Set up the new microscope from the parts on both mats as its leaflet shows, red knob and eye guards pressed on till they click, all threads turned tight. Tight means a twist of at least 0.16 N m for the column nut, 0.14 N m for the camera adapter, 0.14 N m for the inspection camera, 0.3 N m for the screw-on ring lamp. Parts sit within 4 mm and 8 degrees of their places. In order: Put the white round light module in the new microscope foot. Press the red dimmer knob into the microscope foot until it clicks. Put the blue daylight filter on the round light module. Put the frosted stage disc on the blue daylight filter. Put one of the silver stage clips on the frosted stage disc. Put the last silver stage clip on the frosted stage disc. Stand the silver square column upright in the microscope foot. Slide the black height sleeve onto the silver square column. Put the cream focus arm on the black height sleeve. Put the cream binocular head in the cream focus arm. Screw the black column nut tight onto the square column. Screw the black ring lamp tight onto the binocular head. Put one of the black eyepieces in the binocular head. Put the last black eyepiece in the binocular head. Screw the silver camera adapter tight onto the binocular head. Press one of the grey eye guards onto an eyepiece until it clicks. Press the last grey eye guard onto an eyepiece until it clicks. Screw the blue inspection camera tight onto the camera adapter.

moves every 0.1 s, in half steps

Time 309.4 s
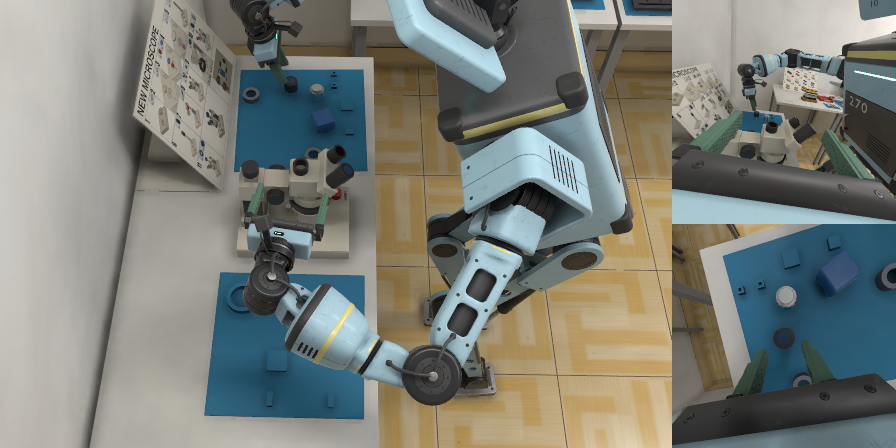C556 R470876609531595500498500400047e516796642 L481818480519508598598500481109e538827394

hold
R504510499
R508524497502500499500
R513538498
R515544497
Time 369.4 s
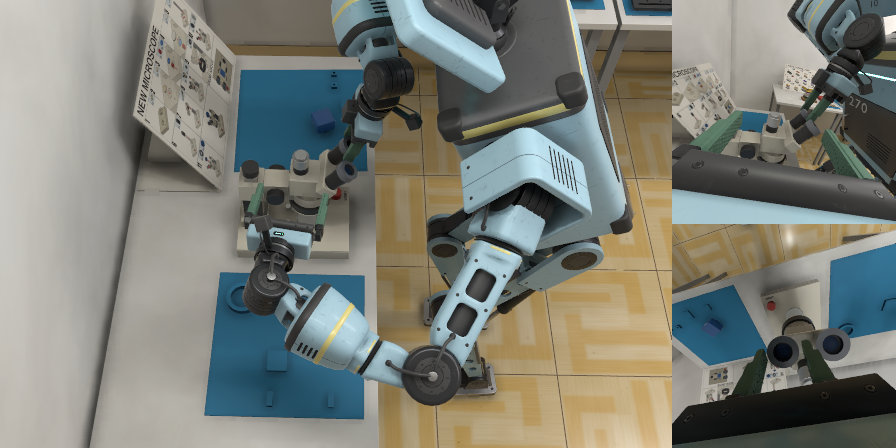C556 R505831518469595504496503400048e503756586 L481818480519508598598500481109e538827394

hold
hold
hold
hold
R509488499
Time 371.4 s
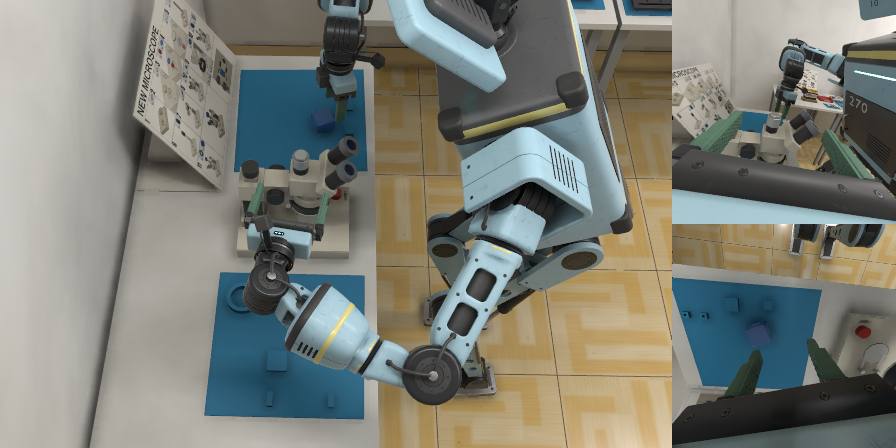C556 R498863571495600499532501405062e516782642 L481817480519508598598500481109e538826394

R467576569503488493500
R470570559503490493500
R478550539502492496500 L500496500501500502500
R490538521
R495518506
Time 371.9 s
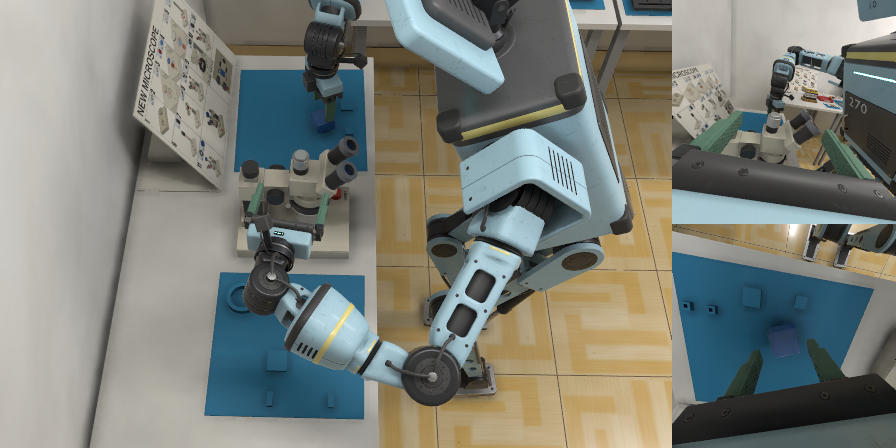C556 R493878583500600501539500408062e520791647 L481818480519508598598500481109e538827394

R498504501500500500500
hold
L500500500
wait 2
R499512498
R499526498502502499500
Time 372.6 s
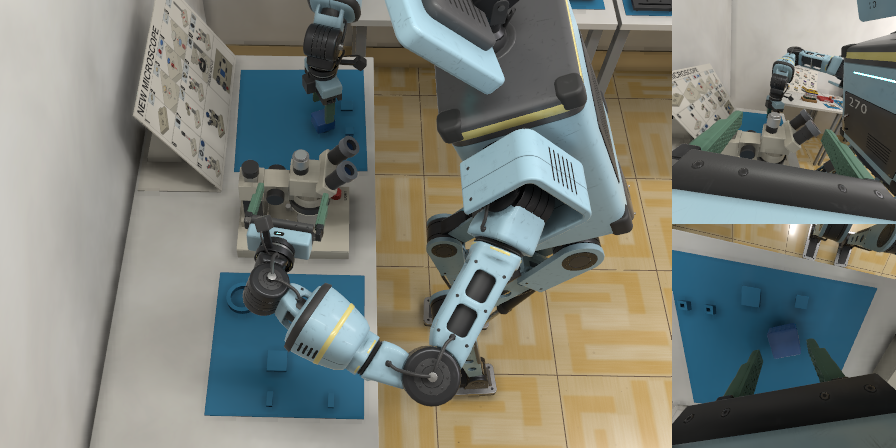C556 R493880583500600501538500408062e520791647 L481818480519508598598500481109e538827394

R500540500
R500546500500502500500
R502540499e492512491
R500526500e493508490
hold
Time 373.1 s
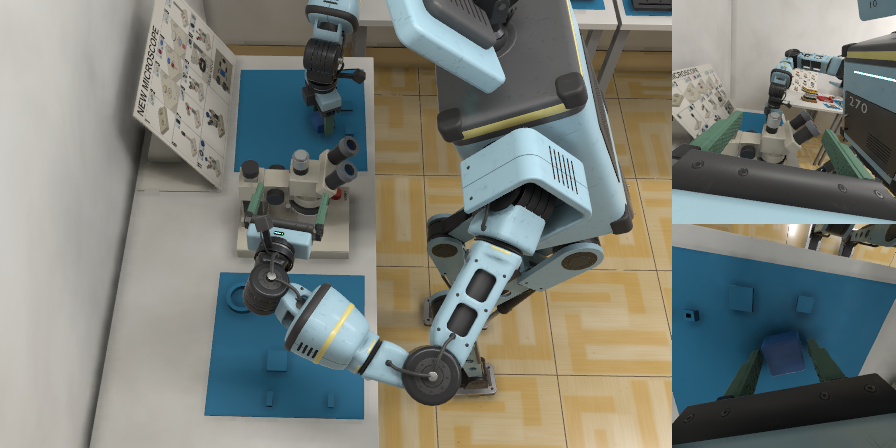C556 R493889583501600501537501407062e518796644 L481818480519508598598500481109e538827394

R500504500
hold
R500500500500500500460
R500498500500500500460
R500498500500500500460
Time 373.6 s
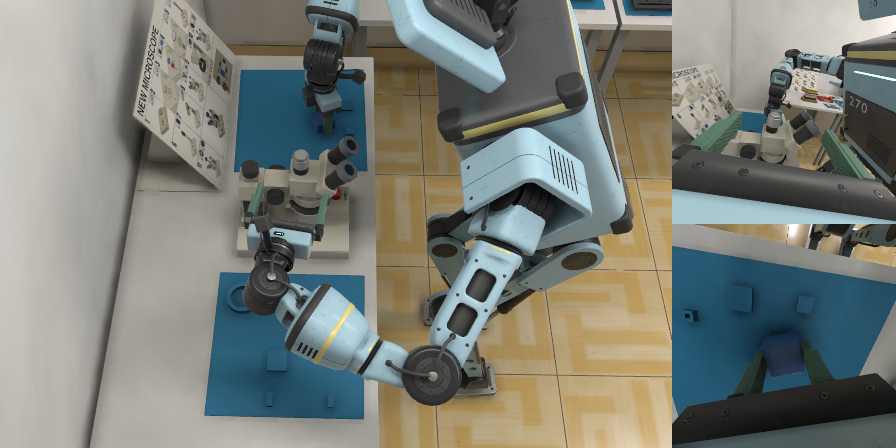C556 R493889583501600501537501407046e518796644 L481818480519508598598500481109e538827394

R500500500500500500460
R500500500500500500490
R500500500500500500490
R500500500500500500490
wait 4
R500484500
R499464496
R498436482500504500500
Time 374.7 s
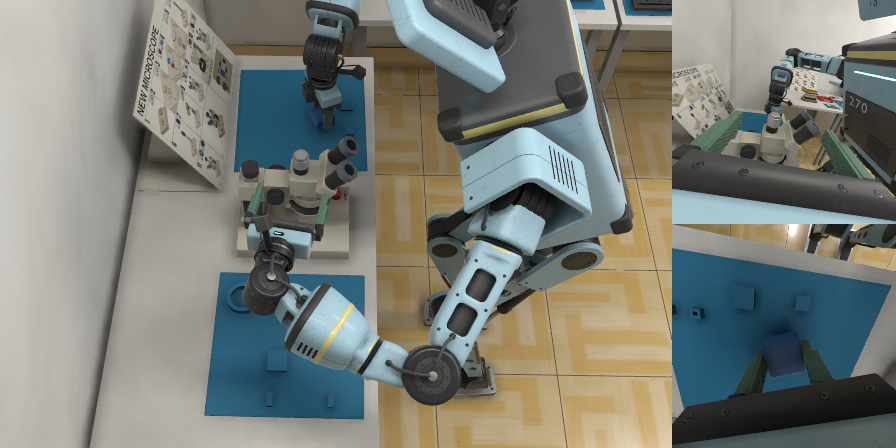C556 R493884582501600501537501407045e518794645 L481818480519508598598500481109e538827394

R496412469500506500500
R495402453500508500500e484450480
R493402437500512500500e472448463
R492406428500512500500e468450454
R491410424500514500500e466454443
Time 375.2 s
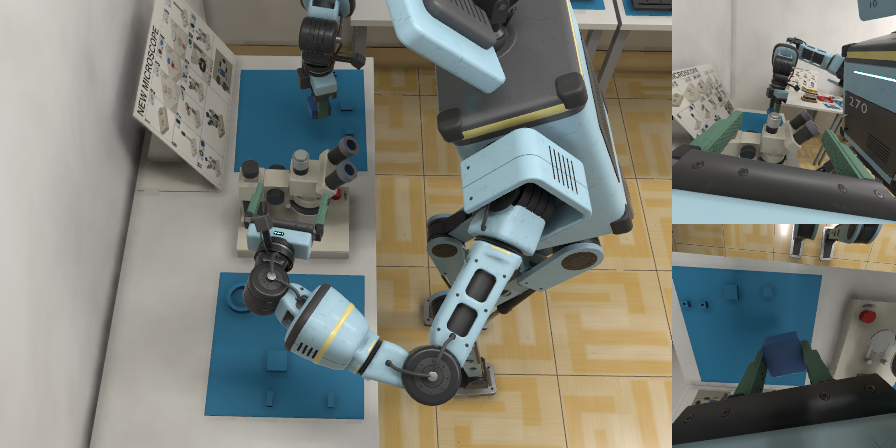C556 R490857566500600501527501404045e513782638 L481818480519508598598500481109e538827394

R491414419500514500500e467454438 Le498500501
R490416417498514501500e471452433
R490418415498516501500e474454430
R490420410499516503500e477454424
R490426407499516503500e480458417
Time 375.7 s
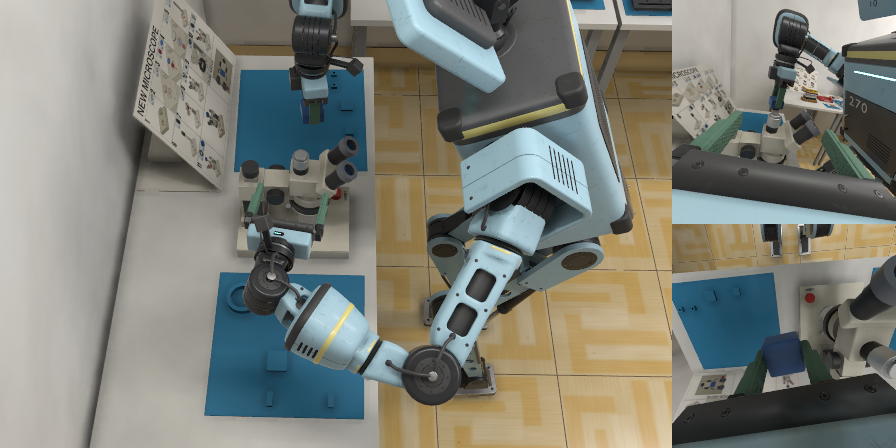C556 R487835542499600501512501401045e505769618 L481818480519508598598500481109e538827394

R489430406500518500500e485460414
R490434403498518501500e490462407
R489440401499518503500
R490458407499516503500
R490480422498514501500
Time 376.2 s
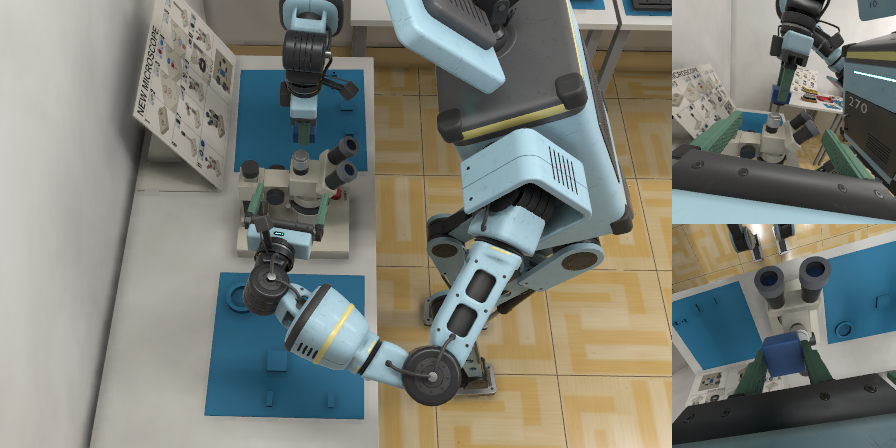C556 R484819516498600501496501400045e502760593 L481818480519508598598500481109e538827394

R493506454498510501500
R496520481
R497516495
R500506500500500500500
hold
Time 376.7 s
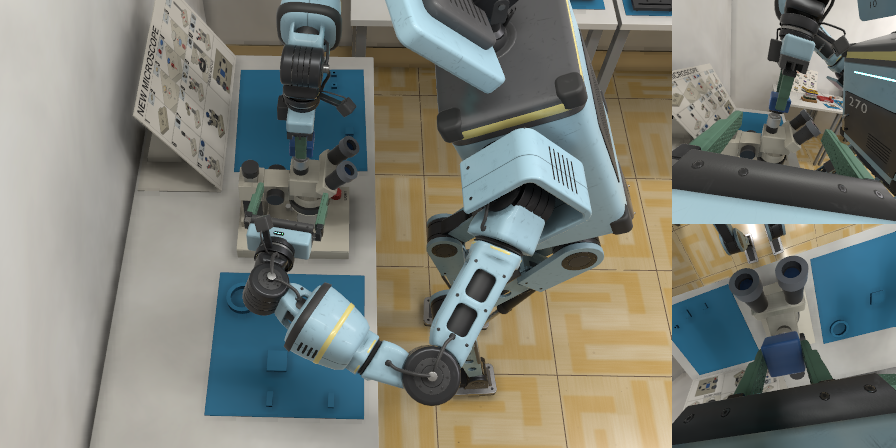C556 R483822512497600501493501400045e501761586 L481818480519508598598500481109e538827394

R500500500
hold
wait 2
R498506501
R496514501498500501500
R496518501
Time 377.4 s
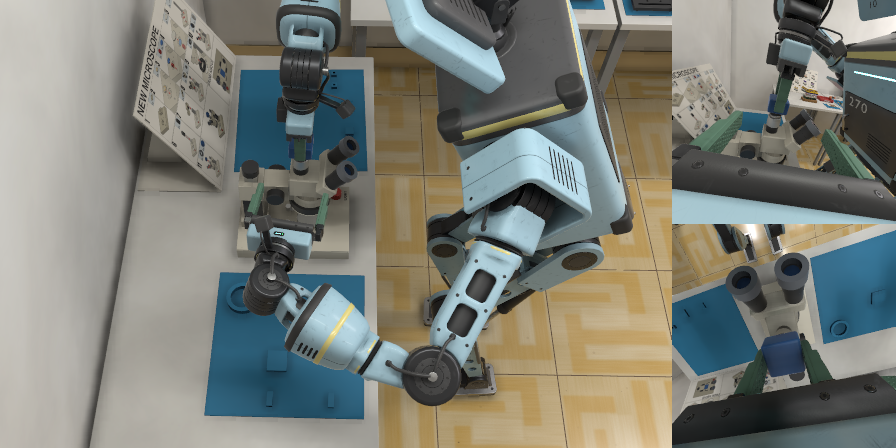C556 R482824512497600500493500400045e500762586 L481818480519508598598500481109e538827394

R498514501
R500508500
hold
hold
R498502501498546501500e506484498
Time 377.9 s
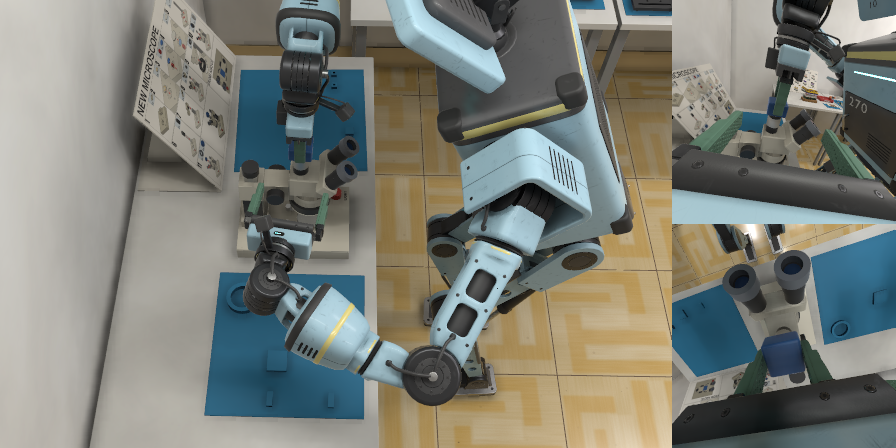C556 R482826512497600501488500401045e500763586 L481818480519508598598500481109e538827394

R498502501496592501500
R498502501496606501500
R498502501496608501500e512474492
R498502501496606501500
R500502500498606501500
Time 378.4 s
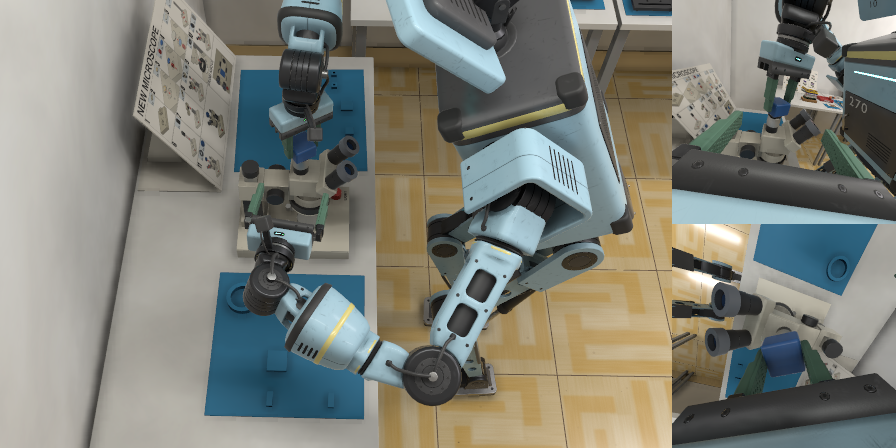C556 R482826512497600500409497458045e503757585 L481818480519508598598500481109e538827394

R500502500498608501500
R498502501496608501500e517470489
R498502501496606501500
R500502500498606501500
R500502500497608499500e519470482
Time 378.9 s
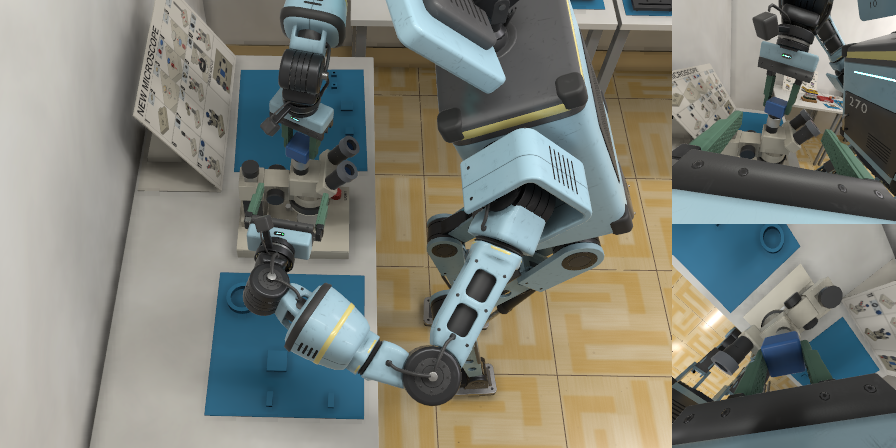C556 R482826512497600500417497556045e507750582 L481818480519508598598500481109e538827394

R500502500497608499500
R500502500497606499500
R500502500497606499500
R501502502497608499500e529468475
R501502502497608499500
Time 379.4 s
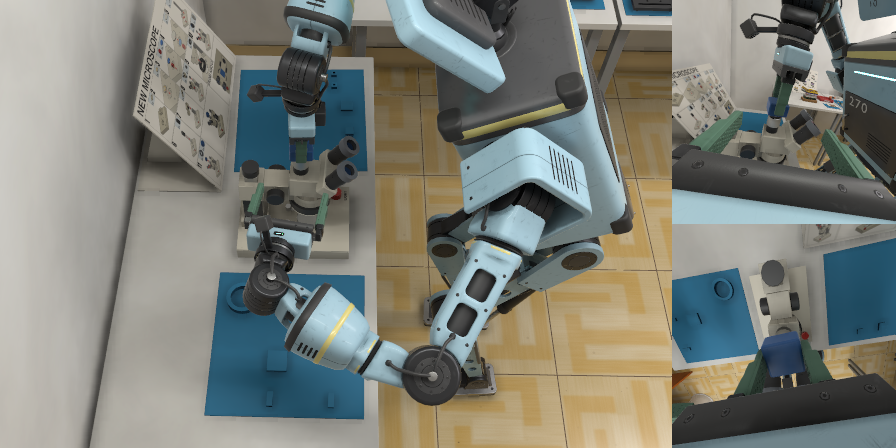C556 R482826512497600500506500600045e513741577 L481818480519508598598500481109e538827394

R500502500497606499500
R500502500497606499500
R500502500497604499500e514488485
R500502500497604499500e502498496
R500502500496602501500e498500501
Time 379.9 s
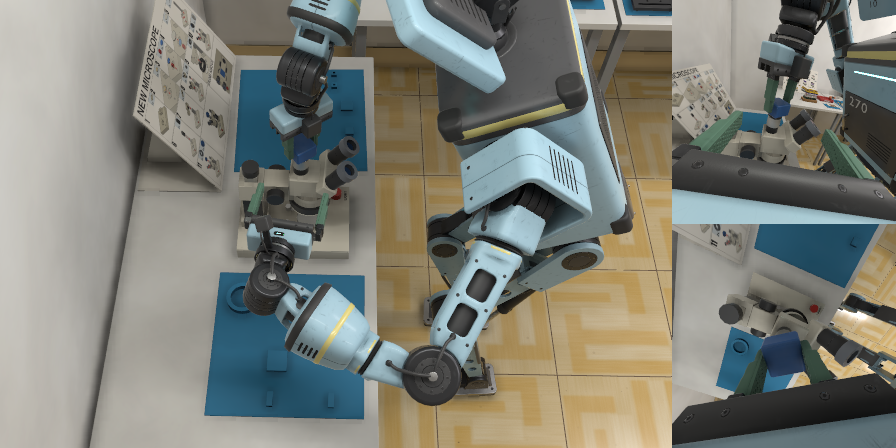C556 R482826512497600500588503548045e518737572 L481818480519508598598500481109e538827394

R500502500496598501500
R500502500497566499500
R500502500500526500500
hold
hold
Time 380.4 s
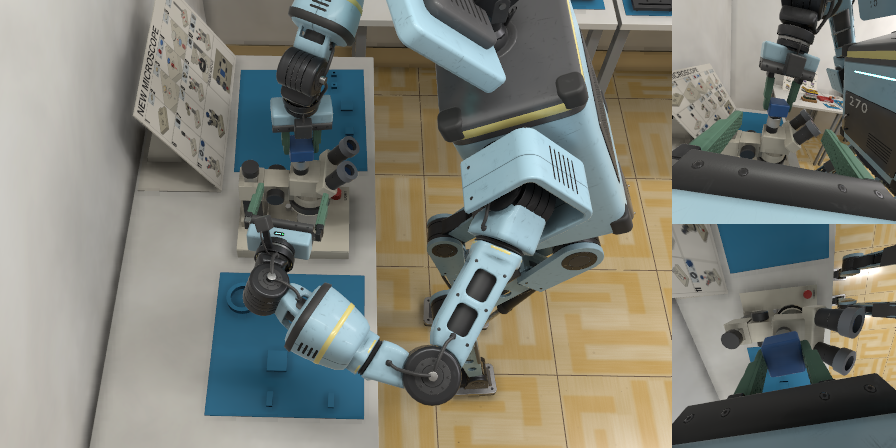C556 R482826512497600501599503510045e520735570 L481818480519508598598500481109e538827394

R500502500500498500527
hold
hold
R499500498500500500500
R500500500500484500500e482514517
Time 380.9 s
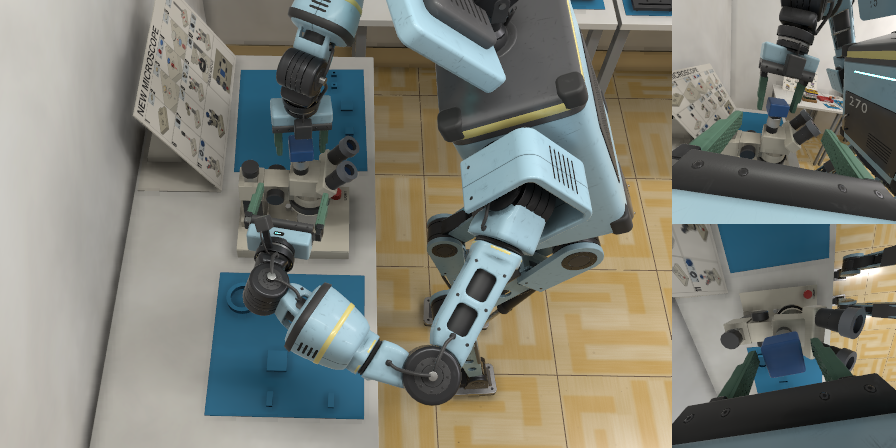C556 R482826512497600501599503513072e520735570 L481818480519508598598500481109e538827394

R502500499502444499500e451542548
R500500500503410501500e437562557
R497500502503400501500
R498500501504398499500
R501498497503398501500
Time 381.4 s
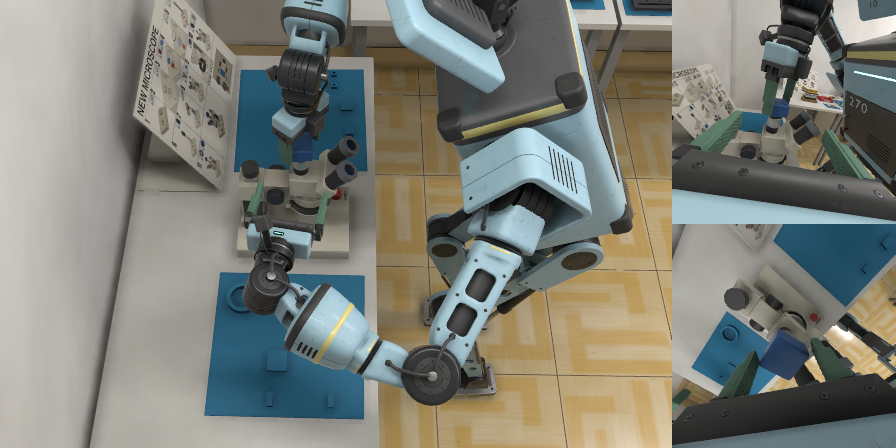C556 R482826512497600500546501589072e507749582 L481818480519508598598500481109e538827394

R502500499503398501500
R499500503503398501500
R500500500503398501500 L500500500
R502500499504398499500
R500500500506398501500e489520505
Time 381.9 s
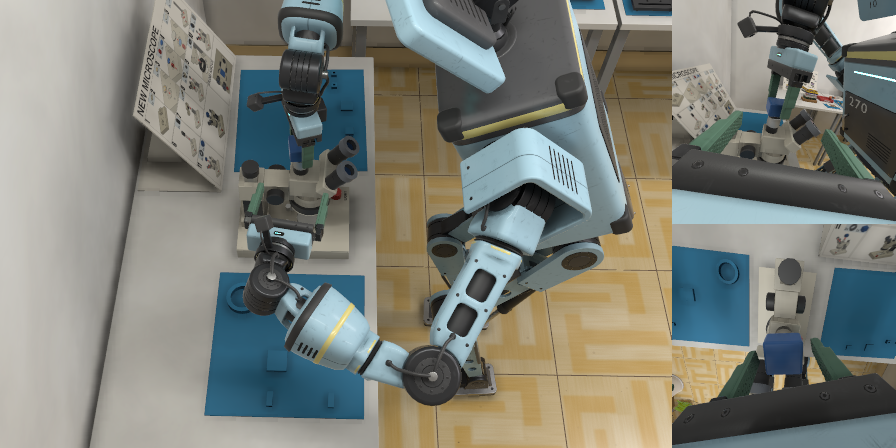C556 R482826512497600501461498592072e503755584 L481818480519508598598500481109e538827394

R500500500503400501500
R500502500503400501500
R500502500503398501500
R500500500504398499500
R500500500504398499500e494516502
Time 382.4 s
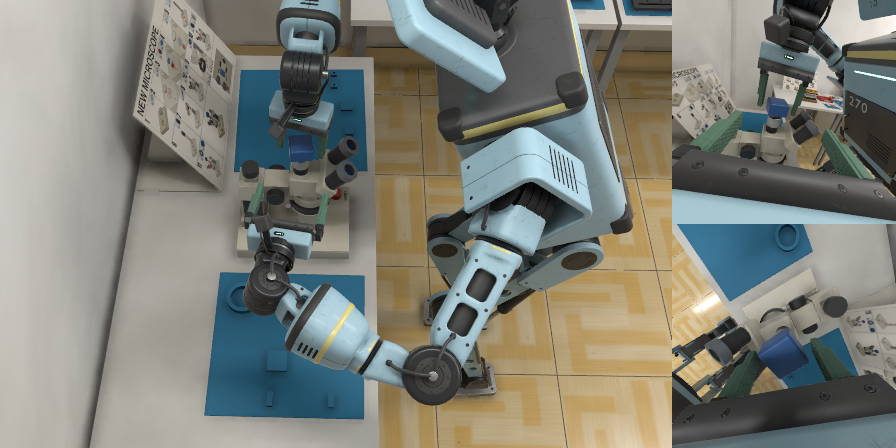C556 R482826512497600501402497519072e500762586 L481818480519508598598500481109e538827394

R500500500503398501500
R500498500503398501500
R500500500503398501500
R500502500504398499500
R500500500506398501500e496512498
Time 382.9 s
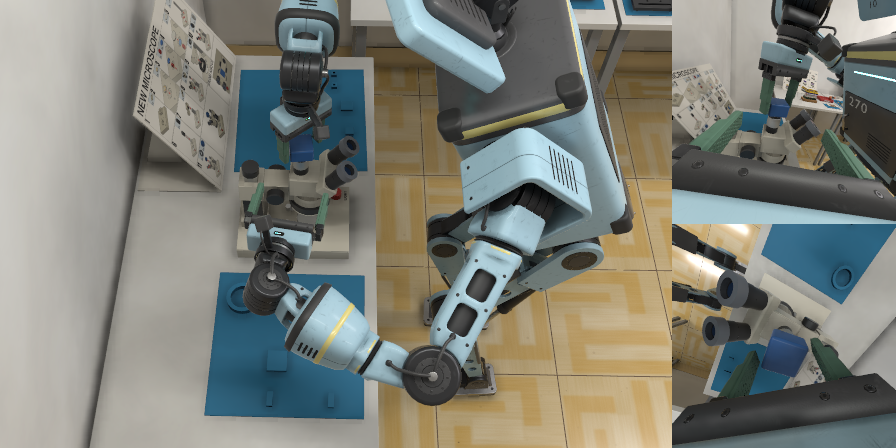C556 R482826512497600501430498429072e498767587 L481818480519508598598500481109e538827394

R501500497503398501500
R502500499503398501500
R498500501504398499500
R500500500504414499500e498508497
R500500500503456501500
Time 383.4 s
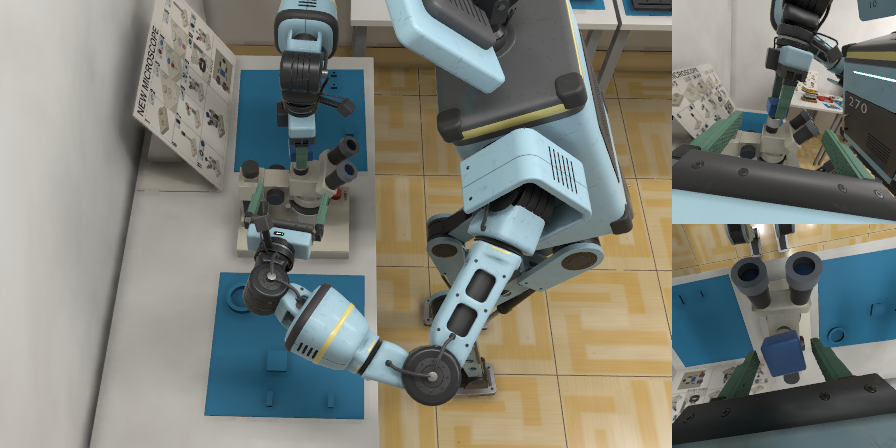C556 R482826512497600501509501400072e497771587 L481818480519508598598500481109e538827394

R500500500500488500500
hold
R500502500500500500497
hold
R500500500500500500497
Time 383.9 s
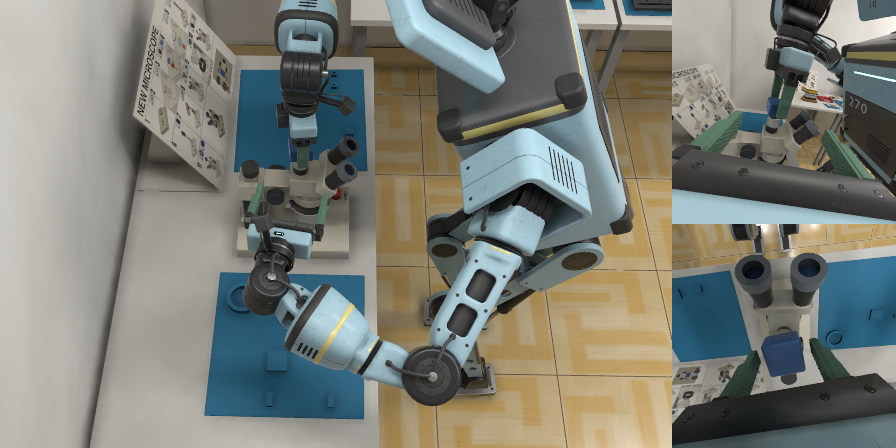C556 R482826512497600501511501401068e497771587 L481818480519508598598500481109e538827394

R500500500500500500497
hold
R500500500500502500497
hold
R500500500500500500497
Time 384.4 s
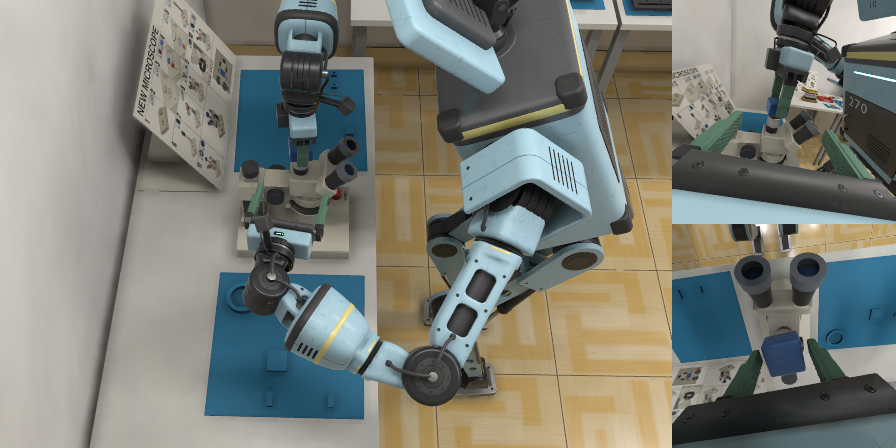C556 R482826512497600501511501401060e497771587 L481818480519508598598500481109e538827394

hold
R500500500500500500497
hold
R500500500500500500497
hold
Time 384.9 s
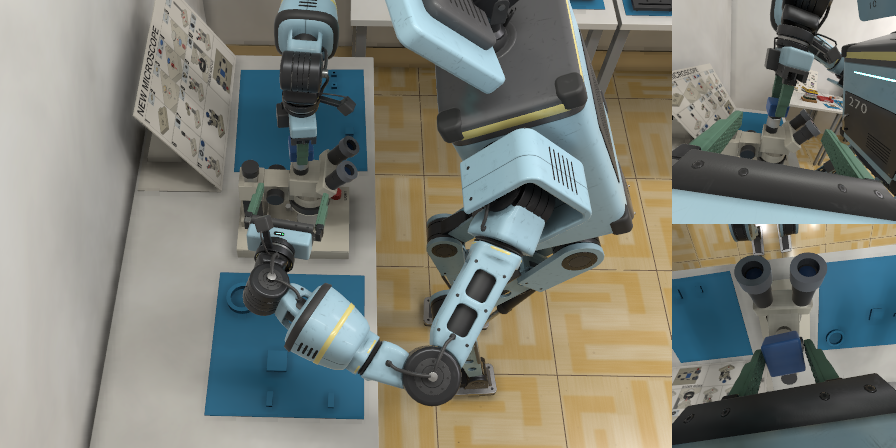C556 R482826512497600501511501401054e497771587 L481818480519508598598500481109e538827394

R500500500500500500497
hold
R500500500500500500497
hold
R500500500500500500497
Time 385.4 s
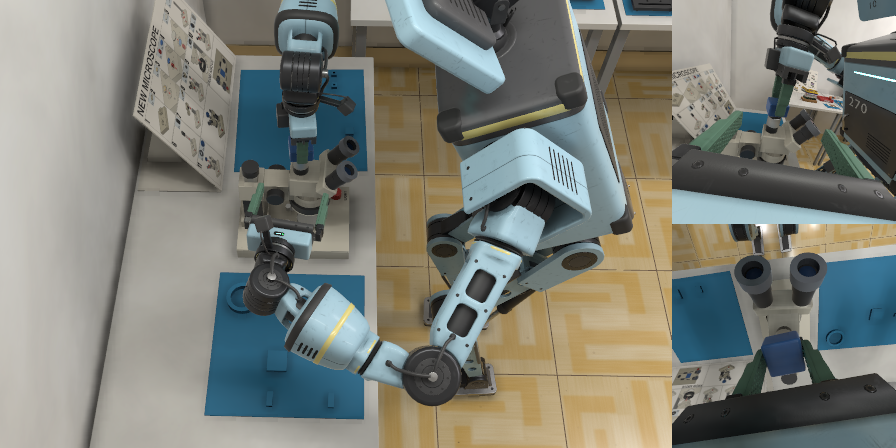C556 R482826512497600501511501401046e497771587 L481818480519508598598500481109e538827394

hold
R500500500500500500497
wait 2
R500500500500516500497
R500500500498556501500
R500500500496588501500
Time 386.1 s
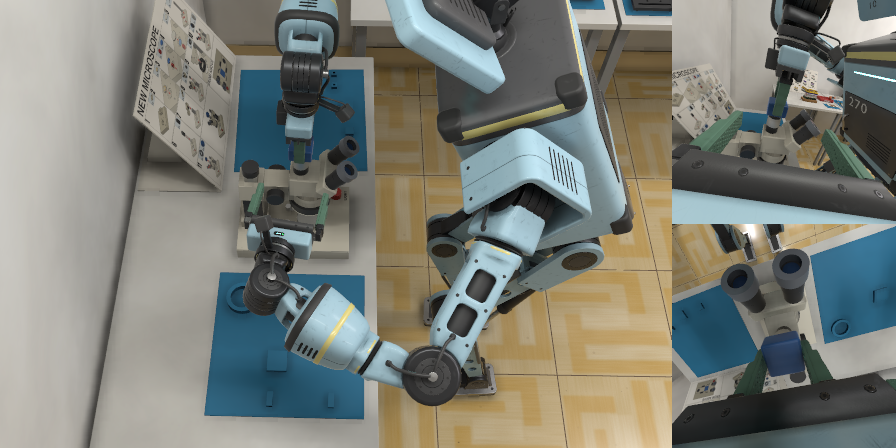C556 R482826512496600501482500402046e497770587 L481818480519508598598500481109e538827394

R500500500496600501500
R500500500497602499500e506480498
R500500500496600501500
R500500500496600501500
R500500500496602501500
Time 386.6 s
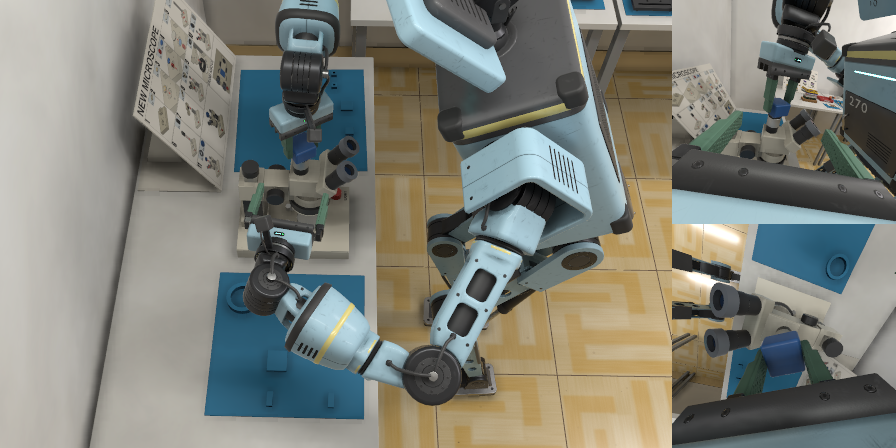C556 R482826512497600501409497459046e499766587 L481818480519508598598500481109e538827394

R500500500496602501500e508478497
R500500500496602501500
R500500500496602501500
R500500500496600501500e510476493
R500500500496600501500
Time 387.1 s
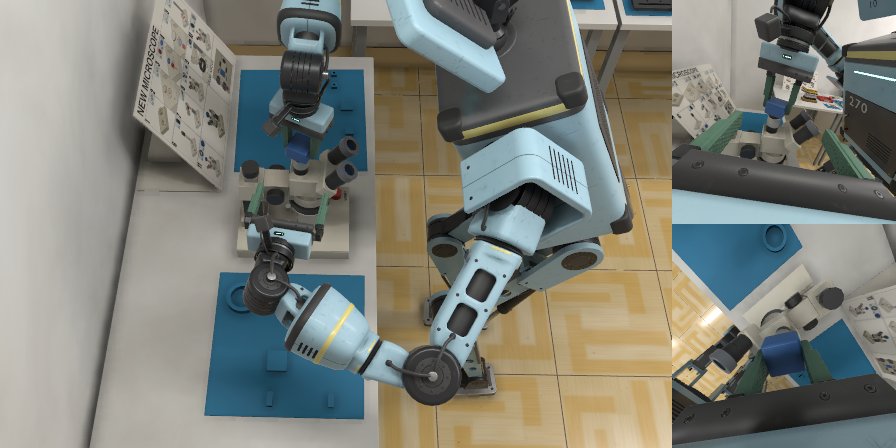C556 R482826512497600501420497560046e502759586 L481818480519508598598500481109e538827394

R500500500496602501500
R500500500497602499500
R500500500497602499500
R500500500496602501500e516470492
R500500500496600501500
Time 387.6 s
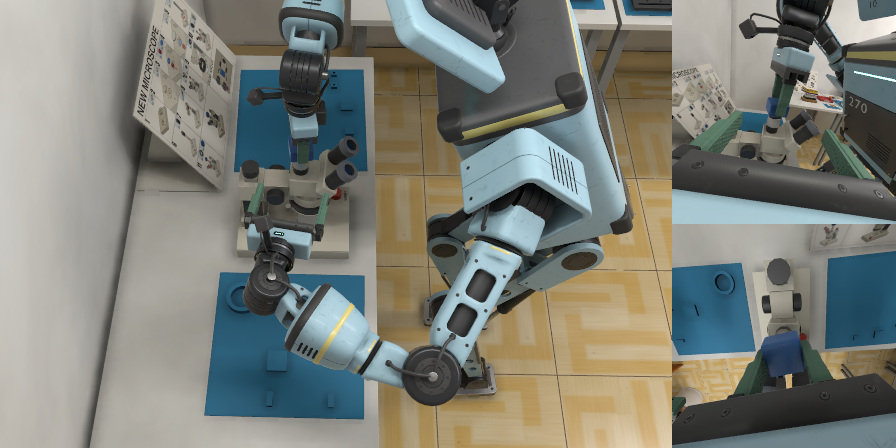C556 R482826512497600500496500600046e504754584 L481818480519508598598500481109e538827394

R500500500497600499500
R500500500497602499500
R500500500496602501500
R500500500496602501500
R498500501497602499500e523470480
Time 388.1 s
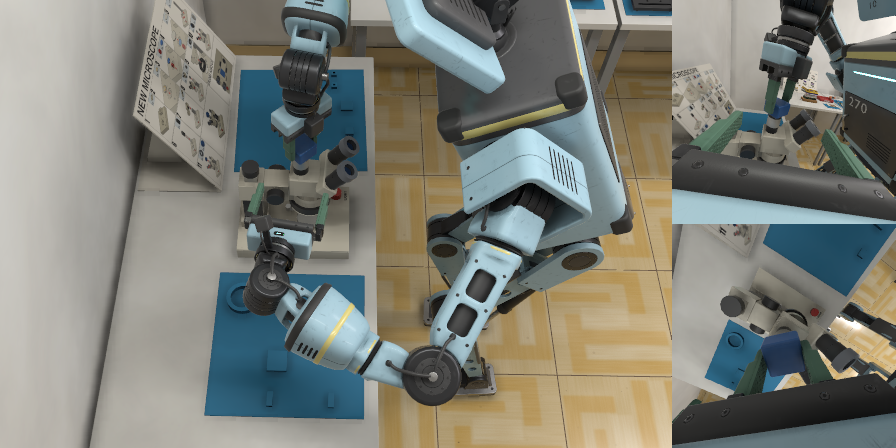C556 R482826512497600500580502560046e508747581 L481818480519508598598500481109e538827394

R500500500497600499500
R500500500497600499500
R500500500496602501500
R500500500498586501500
R498500501500546500500
